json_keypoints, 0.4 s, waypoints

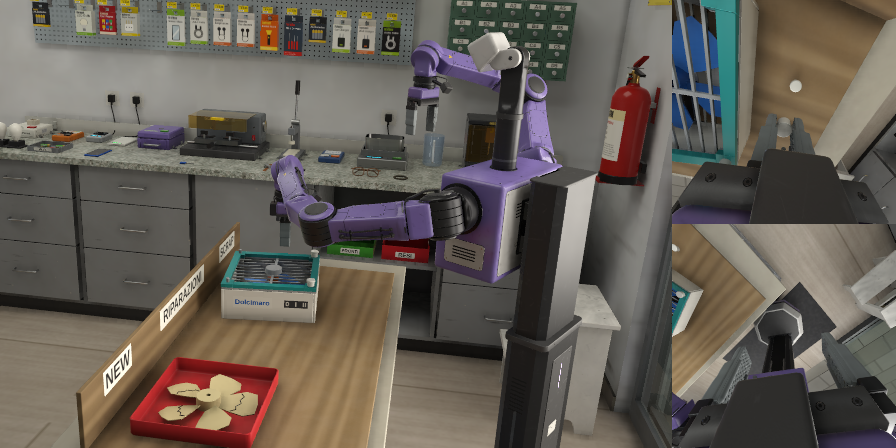R 407 -119 450, 0 0 -100, 0 -100 0, 94. L 613 230 125, 0 0 -100, 64 -76 0, 20. Base. Camera -708 1564 787, 62 -73 -31, -75 -66 5
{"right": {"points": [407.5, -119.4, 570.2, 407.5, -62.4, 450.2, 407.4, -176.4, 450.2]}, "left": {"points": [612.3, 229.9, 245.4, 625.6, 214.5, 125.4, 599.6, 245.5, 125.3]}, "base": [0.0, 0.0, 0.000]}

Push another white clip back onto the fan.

{"right": {"points": [407.5, -119.0, 570.1, 407.6, -62.0, 450.1, 407.6, -176.0, 450.1]}, "left": {"points": [637.9, 312.3, 302.5, 644.5, 304.7, 182.5, 631.3, 320.3, 182.5]}}
